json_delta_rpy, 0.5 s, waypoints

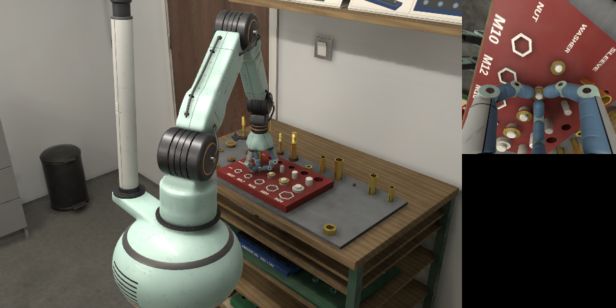R 436 218 868, 0 0 -100, 100 1 0, 18, tips 0 -17 132, 15 8 133, -14 8 132. Base. Camera -627 -891 1681, 58 69 -44, 76 -65 -3

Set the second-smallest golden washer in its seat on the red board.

{"arm": {"position": {"x": 0.0, "y": 0.0, "z": -0.2}, "grip": 0.17, "thumb": {"thumb_x": 0.0, "thumb_y": -3.0, "thumb_z": 0.0}, "index": {"index_x": 3.4, "index_y": 2.1, "index_z": -0.1}, "middle": {"middle_x": -2.6, "middle_y": 1.5, "middle_z": 0.0}}}
